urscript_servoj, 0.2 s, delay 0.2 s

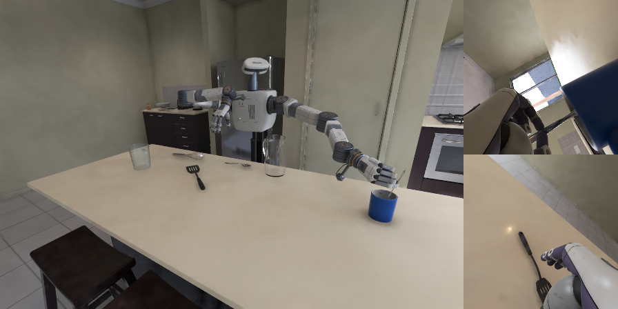R joints 101 18 -82 119 68 -101 97, 451 18 1111, 0 0 -100, 100 0 0, 96, tips 15 -12 123, 21 106 124, 4 106 125, -13 107 122, -28 104 102. L joints 63 66 -70 48 -3 -36 13, 596 839 1020, -6 97 -23, -100 -6 0, 0, tips 18 -35 107, 19 -52 107, 6 -43 68, -10 -41 60, -22 -41 54. Torso joints 709. Base. Camera 1453 730 1373, -79 -52 -32, -54 84 -4
servoj([1.7623, 0.3180, -1.4335, 2.0714, 1.1822, -1.7606, 1.6869]) # right
rq_move(0) # right
set_thumb([0.015, -0.012, 0.123]) # right
set_index([0.021, 0.106, 0.124]) # right
set_middle([0.004, 0.106, 0.125]) # right
set_ring([-0.013, 0.107, 0.122]) # right
set_little([-0.028, 0.104, 0.102]) # right
servoj([1.0912, 1.1477, -1.2210, 0.8455, -0.0437, -0.6304, 0.2251]) # left
rq_move(255) # left
set_thumb([0.018, -0.035, 0.107]) # left
set_index([0.019, -0.052, 0.107]) # left
set_middle([0.006, -0.043, 0.068]) # left
set_ring([-0.010, -0.041, 0.060]) # left
set_little([-0.022, -0.041, 0.054]) # left
set_torso([0.709])
set_base([0.000, 0.000, 0.0000])

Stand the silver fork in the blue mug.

servoj([1.1075, 1.1368, -1.2137, 0.7861, 0.0825, -0.5706, 0.1531]) # left
set_thumb([0.019, -0.040, 0.103]) # left
set_index([0.020, -0.049, 0.107]) # left
set_little([-0.021, -0.040, 0.054]) # left
